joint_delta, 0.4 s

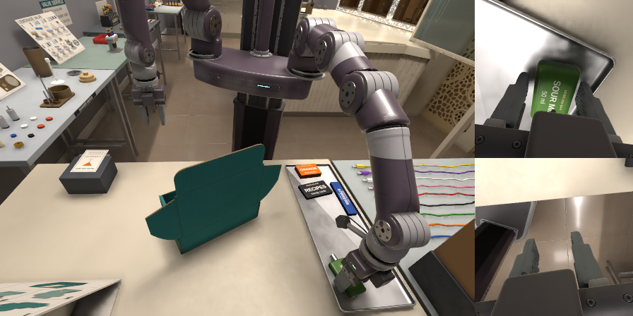R joints 16 31 16 131 -4 2 -42, 315 -261 174, -1 0 -100, 50 -86 0, 42. L joints 27 91 1 40 0 48 12, 544 433 25, 0 0 -100, 62 -78 0, 60. Torso joints 824. Base. Camera 857 212 581, -74 -22 -64, -33 94 6

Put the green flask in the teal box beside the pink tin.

L500510498492500499500500 B500500500
